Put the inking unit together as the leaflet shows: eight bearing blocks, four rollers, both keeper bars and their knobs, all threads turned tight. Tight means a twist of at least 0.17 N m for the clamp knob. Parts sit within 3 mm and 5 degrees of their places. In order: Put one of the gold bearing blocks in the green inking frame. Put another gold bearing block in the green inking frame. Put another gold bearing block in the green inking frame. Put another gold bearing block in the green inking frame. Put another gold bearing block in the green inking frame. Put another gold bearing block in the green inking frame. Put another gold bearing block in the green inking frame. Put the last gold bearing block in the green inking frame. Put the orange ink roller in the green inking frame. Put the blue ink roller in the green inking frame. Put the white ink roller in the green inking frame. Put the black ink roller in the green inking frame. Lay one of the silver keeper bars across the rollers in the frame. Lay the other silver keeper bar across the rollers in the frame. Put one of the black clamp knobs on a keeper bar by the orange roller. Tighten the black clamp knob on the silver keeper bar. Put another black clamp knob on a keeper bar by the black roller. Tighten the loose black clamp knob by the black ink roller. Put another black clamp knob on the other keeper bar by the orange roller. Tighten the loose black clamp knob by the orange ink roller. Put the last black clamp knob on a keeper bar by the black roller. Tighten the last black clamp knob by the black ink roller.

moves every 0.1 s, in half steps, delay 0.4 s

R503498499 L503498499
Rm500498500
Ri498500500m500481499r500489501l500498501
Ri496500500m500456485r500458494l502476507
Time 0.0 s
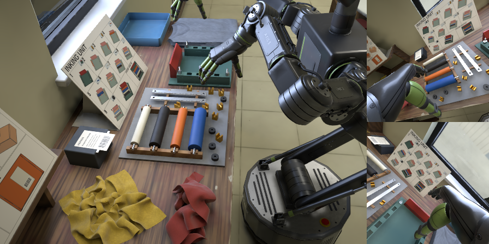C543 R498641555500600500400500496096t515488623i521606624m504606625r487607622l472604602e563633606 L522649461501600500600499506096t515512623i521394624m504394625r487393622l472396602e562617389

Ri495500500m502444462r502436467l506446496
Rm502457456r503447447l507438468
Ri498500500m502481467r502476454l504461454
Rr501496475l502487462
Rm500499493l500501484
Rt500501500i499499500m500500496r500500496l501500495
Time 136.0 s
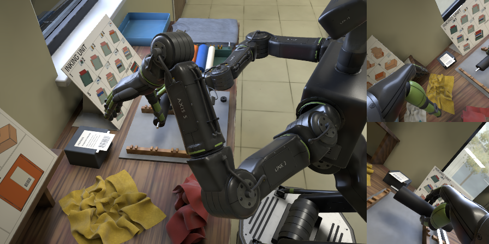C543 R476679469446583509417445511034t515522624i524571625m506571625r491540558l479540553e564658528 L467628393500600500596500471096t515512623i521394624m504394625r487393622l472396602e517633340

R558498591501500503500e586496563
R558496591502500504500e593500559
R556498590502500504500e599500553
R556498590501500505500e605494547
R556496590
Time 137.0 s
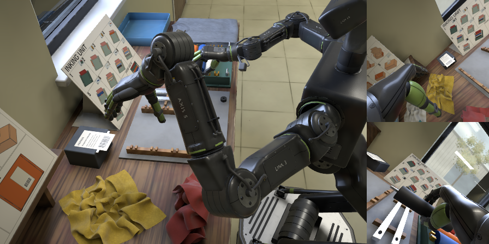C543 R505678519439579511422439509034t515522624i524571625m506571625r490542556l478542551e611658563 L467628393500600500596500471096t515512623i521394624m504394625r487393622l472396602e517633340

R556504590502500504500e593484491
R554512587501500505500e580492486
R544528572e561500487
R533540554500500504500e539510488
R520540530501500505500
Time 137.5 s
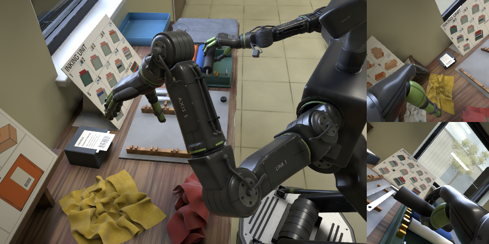C543 R521678546436576512424435508034t515522624i524571625m506571625r490542556l478542551e645655565 L467628393500600500596500471096t515512623i521394624m504394625r487393622l472396602e517633340

R509528512
R502512501
hold
hold
Rt503522494m500491497
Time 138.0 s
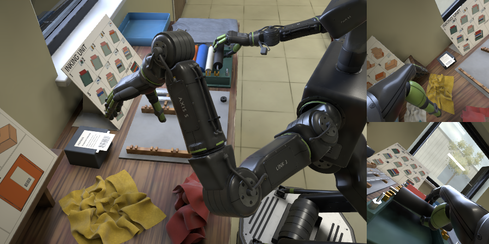C543 R530687561433573512427432507034t514521624i524571625m506571625r490542556l478542551e655657562 L467628393500600500596500471096t515512623i521394624m504394625r487393622l472396602e517633340

hold
hold
hold
R502496497
hold
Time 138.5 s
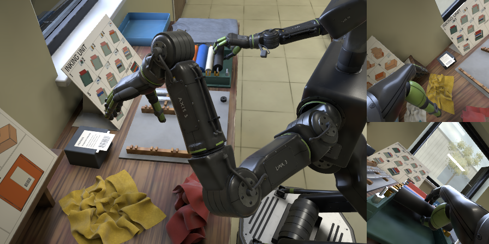C543 R530688561433573513427432507034t514521624i524571625m506571625r490542556l478542551e654658562 L467628393500600500596500471096t515512623i521394624m504394625r487393622l472396602e517633340

hold
hold
R500502500499500502500
R498508499
R499506497
R499500495
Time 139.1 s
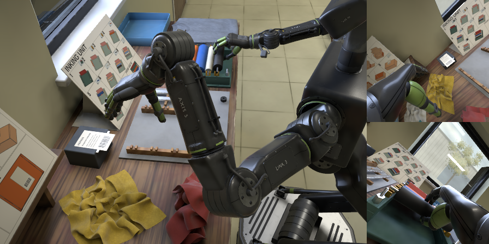C543 R530688560433573513427432507034t515522624i524571625m506571625r490542556l478542551e654658562 L467628393500600500596500471096t515512623i521394624m504394625r487393622l472396602e517633340

R501502494497500501500
R504506498495500501500
R503510502495500501500
R501512503496500500500
R502508501
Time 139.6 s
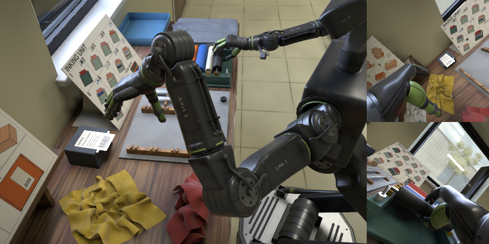C543 R529690560432573512428431507034t515522624i524571625m506571625r490542556l478542551e654660562 L467628393500600500596500471096t515512623i521394624m504394625r487393622l472396602e517633340

R502502501
R502498501
hold
hold
Rt500511498i499495499m500496499
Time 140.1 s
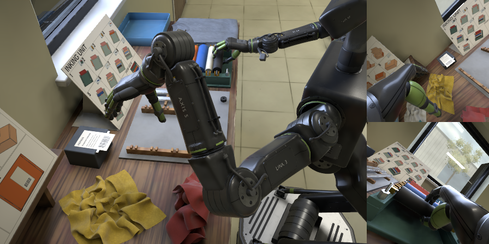C543 R529693560432573509428432510034t515522624i524571625m506571625r490542556l478542551e654661562 L467628393500600500596500471096t515512623i521394624m504394625r487393622l472396602e517633340

Rt500501500i500499500m500499500
Rt500498500i500502500m500502500
Rt500497500i500505500m500505500
R504496500t500492500i500511500m500511500r500499502l500499501
R505496499t500492499i500508500m500509500r500497503l501498505
R510492499t500495500i500505500m500505500r500498506l500499504
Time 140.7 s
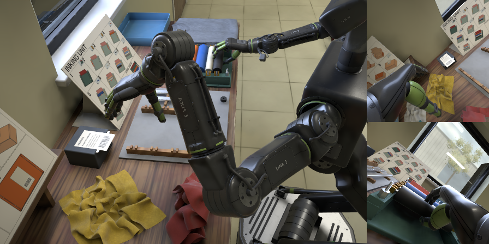C543 R529693560432573509428432510036t515519625i524571625m506571625r490542556l478542551e654661562 L467628393500600500596500471096t515512623i521394624m504394625r487393622l472396602e517633340

R515482497t500499500r500499504l501498504
R518458497r500500503l500499504
R515436497t500501500r500500502l501499504
R501414498r500500502
R485408498r500500502
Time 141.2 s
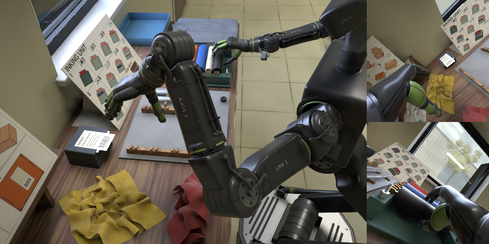C543 R531691560432573510428431510054t515511624i524581625m506581625r490540561l478540555e656660562 L467628393500600500596500471096t515512623i521394624m504394625r487393622l472396602e517633340

R489434498r500500502l500500501
R501470503r500500502
R507490504499500502500
hold
hold
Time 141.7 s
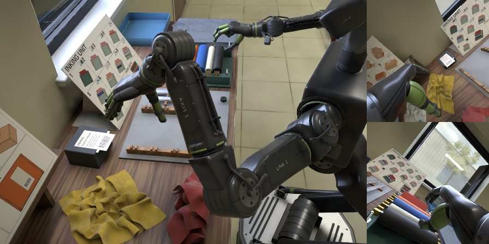C543 R531672559432573510428431510053t515512625i524581625m506581625r490540564l479539559e656651562 L467628393500600500596500471096t515512623i521394624m504394625r487393622l472396602e517633340

hold
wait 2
B500497504
B502487515
B504474531
B506461547
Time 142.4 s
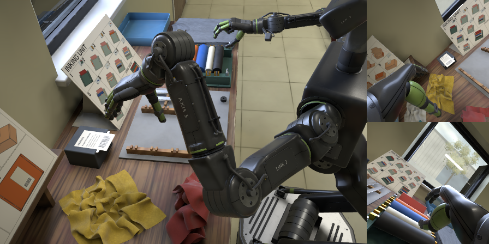C543 R532671560432572509428431510053t515512625i524581625m506581625r490540566l479539559e657651562 L467628393500600500596500471096t515512623i521394624m504394625r487393622l472396602e517633340

B507451559
B509445567
B510443570
B510444568
B508448562
